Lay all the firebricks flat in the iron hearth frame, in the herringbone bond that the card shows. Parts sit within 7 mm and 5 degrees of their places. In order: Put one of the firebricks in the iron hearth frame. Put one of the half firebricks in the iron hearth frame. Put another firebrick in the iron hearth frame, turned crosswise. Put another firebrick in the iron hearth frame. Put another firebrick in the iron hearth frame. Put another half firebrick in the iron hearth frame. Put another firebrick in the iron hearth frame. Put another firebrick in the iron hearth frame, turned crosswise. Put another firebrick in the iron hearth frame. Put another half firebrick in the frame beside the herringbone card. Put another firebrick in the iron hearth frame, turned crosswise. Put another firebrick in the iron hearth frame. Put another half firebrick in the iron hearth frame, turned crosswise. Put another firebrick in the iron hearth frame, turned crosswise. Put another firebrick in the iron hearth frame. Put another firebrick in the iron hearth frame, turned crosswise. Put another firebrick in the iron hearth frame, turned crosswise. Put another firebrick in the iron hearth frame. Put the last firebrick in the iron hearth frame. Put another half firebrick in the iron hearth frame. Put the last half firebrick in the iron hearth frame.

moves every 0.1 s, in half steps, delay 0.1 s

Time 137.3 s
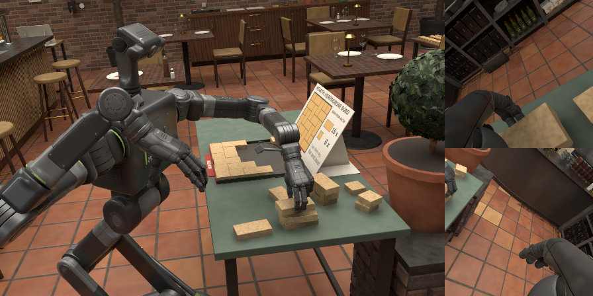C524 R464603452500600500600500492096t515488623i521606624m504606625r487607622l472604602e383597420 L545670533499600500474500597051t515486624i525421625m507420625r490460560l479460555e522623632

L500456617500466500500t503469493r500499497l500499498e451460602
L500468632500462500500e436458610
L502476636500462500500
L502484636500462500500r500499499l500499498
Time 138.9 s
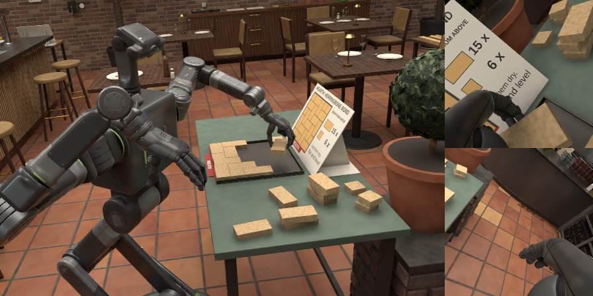C524 R464603453500600500600500492096t515488623i521606624m504606625r487607622l472604602e383597420 L546665640499600500402500521051t515486624i524421625m507420625r489457556l478458550e458591682

L503520629501462499500
L501528627503462500500
L502532609501468501500
L503536579501476501500
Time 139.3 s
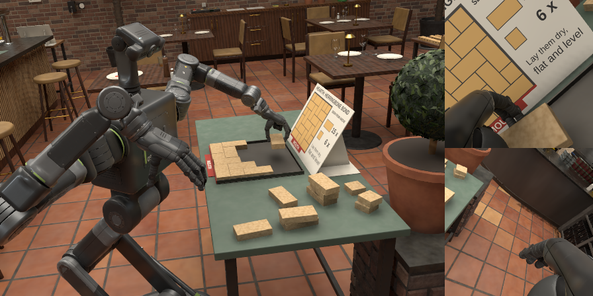C524 R464603453500600500600500492096t515488623i521606624m504606625r487607622l472604602e383597420 L547671665499600500400499496051t515486624i524421625m507420625r489457556l478458550e454589682

L502530545500486500500
L501514517501494499500
L500500503
hold
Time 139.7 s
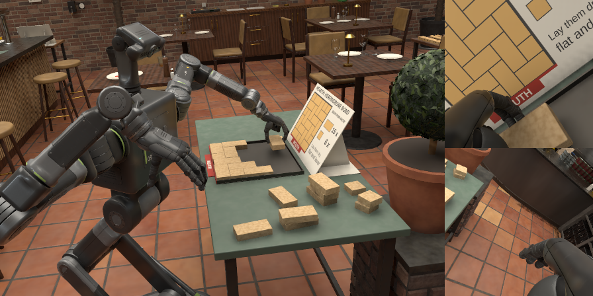C524 R464603453500600500600500492096t515488623i521606624m504606625r487607622l472604602e383597420 L547675671500600500401500490051t515486624i524421625m507420625r489457556l478458550e455589682

hold
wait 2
L501496496
L504496493
hold
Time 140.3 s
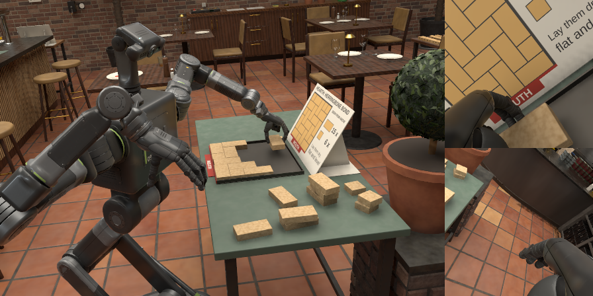C524 R464603453500600500600500492096t515488623i521606624m504606625r487607622l472604602e383597420 L547675671500600500401500490051t515486624i524421625m507420625r489457556l478458550e455590682

hold
hold
L500512497
L501528499e510516501
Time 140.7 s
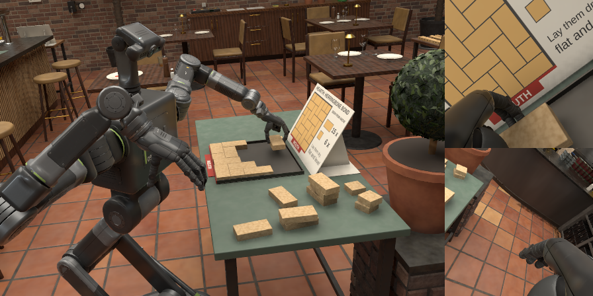C524 R464603453500600500600500492096t515488623i521606624m504606625r487607622l472604602e383597420 L547676670500600500401500490051t515486624i524421625m507420625r489457556l478458550e455590682

L501534499
L501528501
L500520503
L500512503500498500500
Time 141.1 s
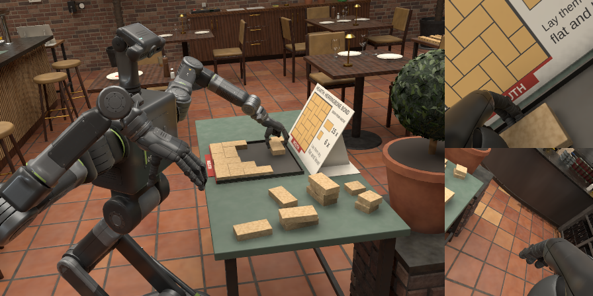C524 R464603453500600500600500492096t515488623i521606624m504606625r487607622l472604602e383597420 L547682671500600500401500490051t515486624i524421625m507420625r489457556l478458550e458593682

L500506500
L500502500
hold
hold
L501502499t503476496i499512499m499512498
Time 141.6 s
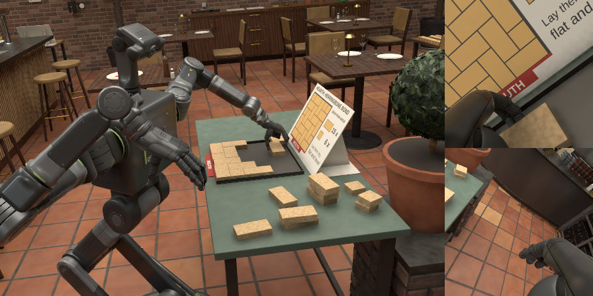C524 R464603453500600500600500492096t515488623i521606624m504606625r487607622l472604602e383597420 L547683671500600500401500489051t515486624i524421625m507420625r489457556l478458550e458593682

Lt501492499i500504499m499504499
Lt500501500i500499500m500499500
Lt500501500i500499500
L499498499501500496500t500501500i500498500m500498500
L499494499501500493500t500502500i500498500m500498500
L499490499501500490500t500506500i500494500m500494500r500501501l500501501
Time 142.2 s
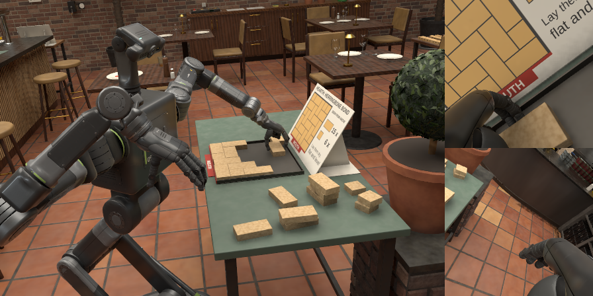C524 R464603453500600500600500492096t515488623i521606624m504606625r487607622l472604602e383597420 L547684671502600500401502489056t515489624i524418625m507418625r489457556l478458550e457593682

L503492500501500490500t500505500i499495500r501503503l501503503
L508494500501500493500t500502500i499498500m500497500r500502506l500501504
L517496499m500501500l501502504
L523498499i500501500r500500503l501501505
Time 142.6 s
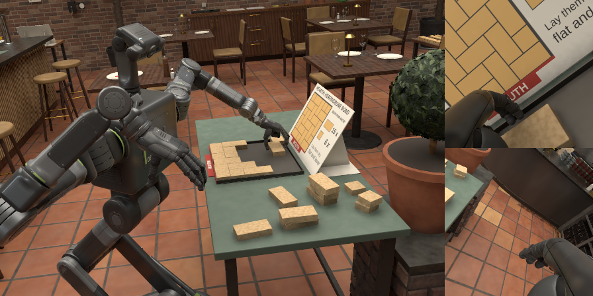C524 R464603453500600500600500492096t515488623i521606624m504606625r487607622l472604602e383597420 L548682672507600501401507489065t515493624i524413625m507413625r490460560l478460554e456595682

L525500499r500500502
L527500501t500498500r500500502l500499503
L524498501t500497500r500500502l500500502
L520498502r500500502
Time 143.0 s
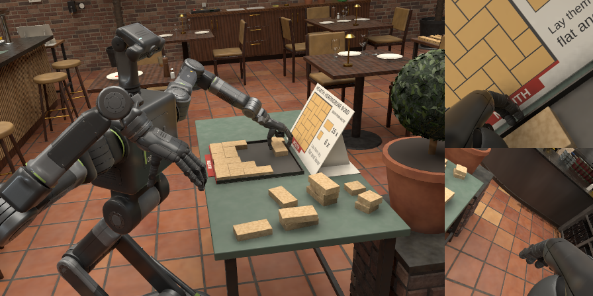C524 R464603453500600500600500492096t515488623i521606624m504606625r487607622l472604602e383597420 L552683672507600501401507489065t515494624i524414625m507414625r490460563l479461558e459595682

L516498501t500497500r500500502
L510498501t500497500
Lt500497500
L503498497
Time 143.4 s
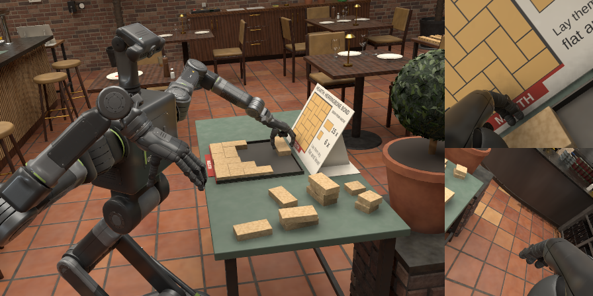C524 R464603453500600500600500492096t515488623i521606624m504606625r487607622l472604602e383597420 L555682672507600501401507489064t515493624i524414625m507414625r490460566l478461559e462595682

Lt500496500
hold
L500494497t500502500i500495500m500494500
L497486497t500503500
L495468490t500503500
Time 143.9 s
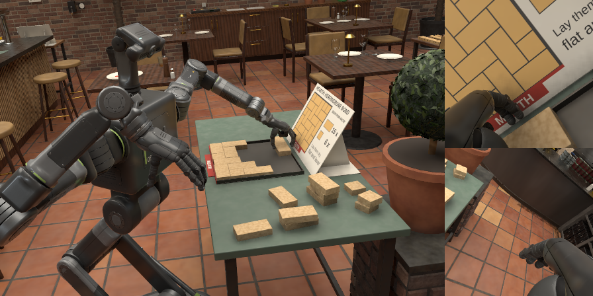C524 R464603453500600500600500492096t515488623i521606624m504606625r487607622l472604602e383597420 L555681672507600501401507489070t515495624i524410626m507410625r490460566l478461559e461595682

L499450477t500503500
L510438449500496503500
L520438417499494504500
L526444390499492507500
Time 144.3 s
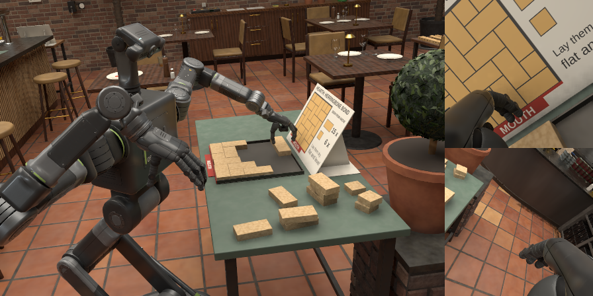C524 R464603453500600500600500492096t515488623i521606624m504606625r487607622l472604602e383597420 L556671663506600501401506487074t515497624i524409625m507409625r490460566l478461559e460594682

L528456379499492507500
L528466373499492507500
L528472373500492506500
L528476373500492506500
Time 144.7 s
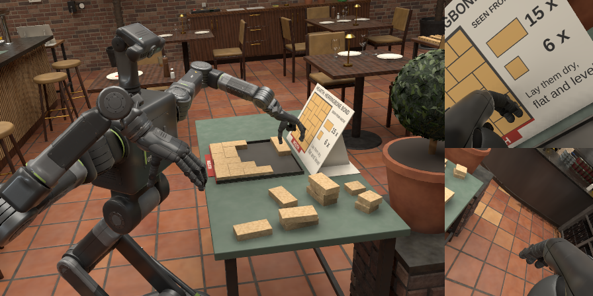C524 R464603453500600500600500492096t515488623i521606624m504606625r487607622l472604602e383597420 L561663639502600500402502481074t515497624i524409625m507409625r490460566l478461559e473599679

L528482373500492503500
L528486370499492501500
L528490370500492500500
L528492370500492500500e607530430
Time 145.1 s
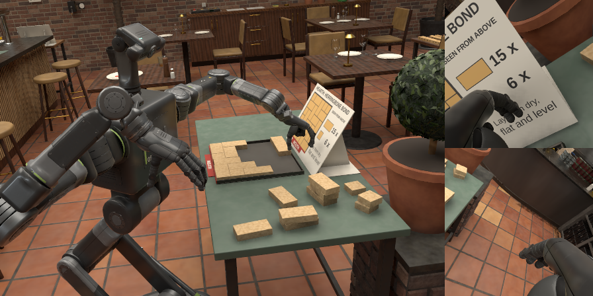C524 R464603453500600500600500492096t515488623i521606624m504606625r487607622l472604602e383597420 L566661614500600500403500476074t515497624i524409625m507409625r490460566l478461559e493607670

L528494370500492500500e605526417
L528496373500492500500
L527504372500492500500
L525510373500492500500
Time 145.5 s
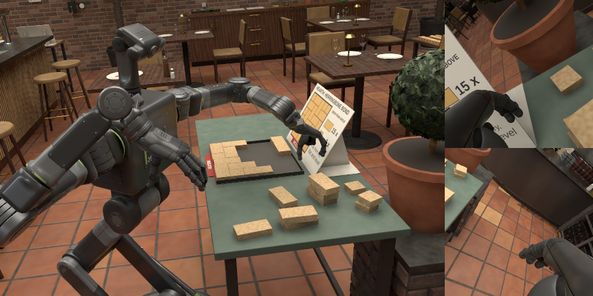C524 R464603453500600500600500492096t515488623i521606624m504606625r487607622l472604602e383597420 L571660588500600500405500470074t515497624i524409625m507409625r490460566l478461559e512612653

L526514376500494500500
L521520396500494500500
L513528427
L507526460
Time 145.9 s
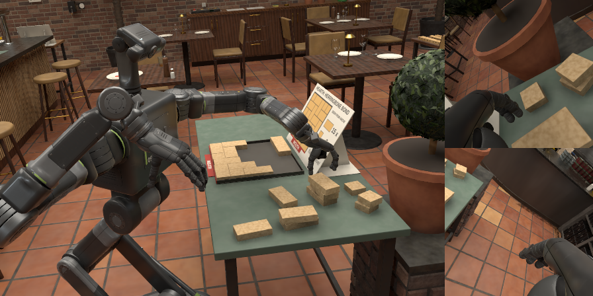C524 R464603453500600500600500492096t515488623i521606624m504606625r487607622l472604602e383597420 L575663569500600500406500467074t515497624i524409625m507409625r490460566l478461559e522616637

L502514486500498500500
hold
hold
hold
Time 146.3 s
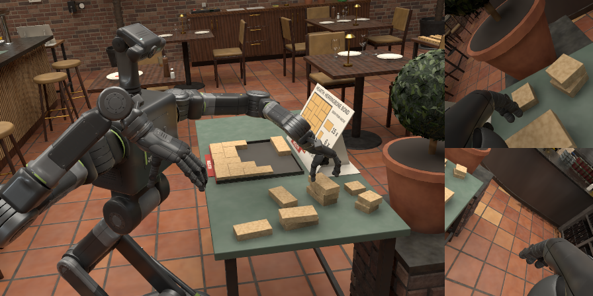C524 R464603453500600500600500492096t515488623i521606624m504606625r487607622l472604602e383597420 L576666565500600500406500465074t515497624i524409625m507409625r490460566l478461559e524618631

hold
hold
L499498504
L497498506
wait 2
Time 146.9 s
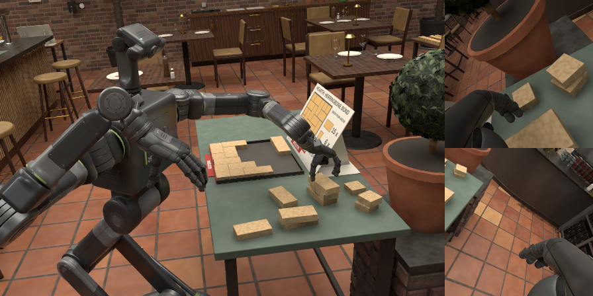C524 R464603453500600500600500492096t515488623i521606624m504606625r487607622l472604602e383597420 L576666566500600500406500466074t515497624i524409625m507409625r490460566l478461559e524618632

hold
L499520501499500499500t500494500i500505500m500505500e499500501
L499538501t500489500i500510500m500511500
L499536501t500488500i500512500m500512500
L499520501t500489500i500512500m500512500
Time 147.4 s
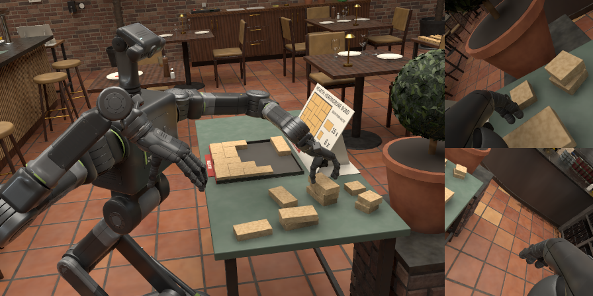C524 R464603453500600500600500492096t515488623i521606624m504606625r487607622l472604602e383597420 L576671566500600500406500466059t515490624i524416625m507416625r490460566l478461559e523619632

Lt500498500i500501500m499500500
Lt501487499i499504500m499504499r500500498l501499499
Lt502475496i499509499m499509498r500500497l501500497
Lt502470494i499513498m500513497l501500497
